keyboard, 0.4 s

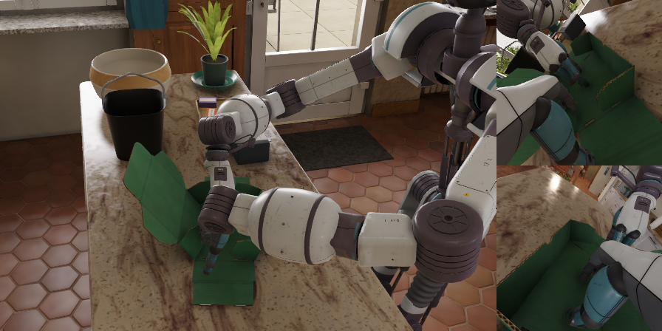R -36 915 1123, 0 100 0, 5 0 -100, 38, tips 21 18 153, 21 98 155, 9 54 93. L -71 893 965, -23 97 -3, 7 -1 -100, 60, tips 21 -3 153, 21 -113 155, 9 -54 93. Base. Camera 938, 2 55 84, 100 -3 0

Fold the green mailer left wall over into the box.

R> z23 thumb 0 2 0 index 0 1 0 L> d23 r4 s45 i1 q5 l9 x1
